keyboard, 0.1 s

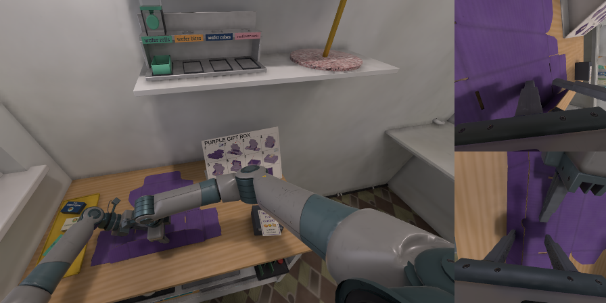R -258 763 338, -4 98 18, -17 -19 97, 72. L -313 803 369, 73 66 18, 64 -75 14, 0. Base. Camera 819, 0 67 74, 100 0 0

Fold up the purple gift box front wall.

R> d25 f4 s8 i1 e7 j2
